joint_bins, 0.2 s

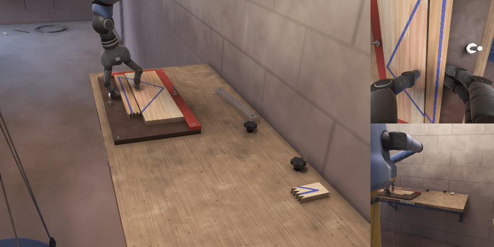R joints 91 3 -118 110 -70 -22 26, 607 112 874, 26 -4 -97, -95 15 -26, 56, tips 0 -40 176, 15 39 178, -15 39 178. Torso joints 822. Base. Camera 203 -1236 1475, 39 79 -48, 90 -43 2

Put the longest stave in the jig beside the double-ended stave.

128 129 128 126 129 129 125 94 128 128 128 128 128 128 128 128 128 128 128 128 128
